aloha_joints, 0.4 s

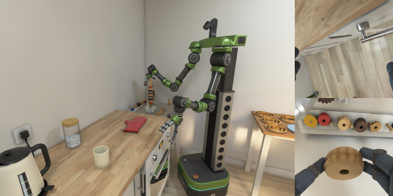R joints 29 25 107 -39 -103 -105, 546 -548 1128, 35 -16 -92, 42 91 0, 45, tips 0 -31 145, 12 31 147, -12 31 146. L joints 26 14 99 0 -110 0, 583 464 982, 61 29 -74, -66 -32 -68, 126, tips 0 75 145, 12 -74 147, -12 -74 147. Torso joints 713. Base. Camera 894 1369 1513, -18 -94 -28, -98 19 -1
[0.455, 0.240, 1.723, 0.004, -1.916, -0.003, 1.00, 0.000, 0.075, 0.145, 0.012, -0.074, 0.147, -0.012, -0.074, 0.147, 0.502, 0.439, 1.875, -0.686, -1.797, -1.835, 0.36, 0.000, -0.031, 0.145, 0.012, 0.031, 0.147, -0.012, 0.031, 0.146, 0.713, 0.000, 0.000, 0.000]

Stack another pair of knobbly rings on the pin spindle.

[0.454, 0.240, 1.723, 0.004, -1.916, -0.003, 1.00, 0.000, 0.075, 0.145, 0.012, -0.074, 0.147, -0.012, -0.074, 0.147, 0.615, 0.443, 2.082, -0.421, -1.811, -2.218, 0.24, 0.000, -0.022, 0.143, 0.012, 0.024, 0.146, -0.012, 0.023, 0.145, 0.713, 0.000, 0.000, 0.000]
